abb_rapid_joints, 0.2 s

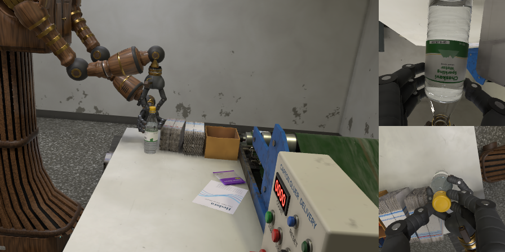R joints 29 -12 80 -12 -110 -164, 600 -143 221, 0 -1 -100, -97 23 0, 23, tips 0 -20 145, 23 16 146, 0 20 146, -23 78 145. L joints 34 -14 23 78 -62 151, 595 -151 126, 17 -96 -23, 98 17 1, 53, tips 0 40 144, 23 -33 146, 0 -31 147, -23 -25 147. Torso joints 898. Camera 728 -1691 662, 3 95 -32, 100 0 8
T_ROB_R: MoveAbsJ [29.5,-12.3,80.4,-11.7,-110.2,-164.5], vmax, fine, tool0;
T_ROB_R: g_MoveTo 23.0;
T_ROB_R: Set_thumb [0.0,-20.4,145.0];
T_ROB_R: Set_index [23.0,16.2,146.3];
T_ROB_R: Set_middle [0.0,20.2,146.5];
T_ROB_R: Set_ring [-23.0,78.1,145.4];
T_ROB_L: MoveAbsJ [34.2,-13.9,22.6,78.1,-61.9,150.5], vmax, fine, tool0;
T_ROB_L: g_MoveTo 52.9;
T_ROB_L: Set_thumb [0.0,39.6,144.3];
T_ROB_L: Set_index [23.0,-32.6,146.3];
T_ROB_L: Set_middle [0.0,-31.0,146.6];
T_ROB_L: Set_ring [-23.0,-25.3,146.5];
Set_torso [897.5];

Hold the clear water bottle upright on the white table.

T_ROB_R: MoveAbsJ [29.5,-12.2,80.2,-11.7,-109.9,-164.4], vmax, fine, tool0;
T_ROB_R: g_MoveTo 8.3;
T_ROB_R: Set_thumb [0.0,-11.9,142.0];
T_ROB_R: Set_index [23.0,10.6,144.6];
T_ROB_R: Set_middle [0.0,11.8,143.9];
T_ROB_R: Set_ring [-23.0,78.0,145.5];
T_ROB_L: MoveAbsJ [34.4,-13.9,22.2,78.2,-61.8,150.4], vmax, fine, tool0;
T_ROB_L: g_MoveTo 38.0;
T_ROB_L: Set_thumb [0.0,13.6,138.6];
T_ROB_L: Set_index [23.0,-18.6,144.1];
T_ROB_L: Set_middle [0.0,-16.0,143.5];
T_ROB_L: Set_ring [-23.0,-10.3,142.4];
